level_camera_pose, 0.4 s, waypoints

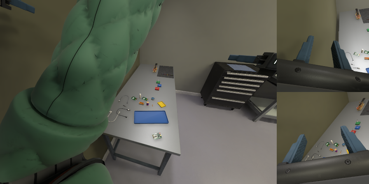R 408 115 390, -44 14 89, 89 21 40, 72. L -410 -59 448, 5 28 96, 89 43 -17, 38. Camera 785, 0 59 81, 100 0 0
R602529347456514589589521540072 L398485362505528596589543483038

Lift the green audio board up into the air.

R606554342472531591593533517072 L415494370467552578589546507033
